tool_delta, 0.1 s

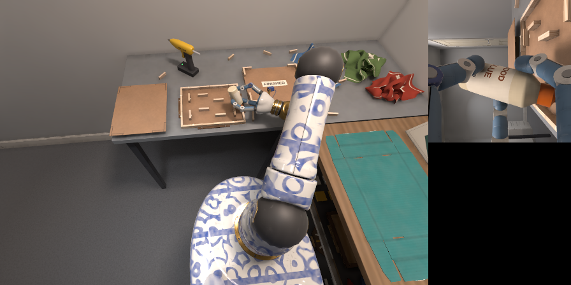R 95 609 568, -91 5 42, -17 87 -47, 42, tips 0 -27 146, 23 14 146, -28 18 146. Base. Head -6 60. Camera 701, 0 87 50, 100 0 0

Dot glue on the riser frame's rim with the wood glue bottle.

R497494500500500500485t500503499i497501499m509493497
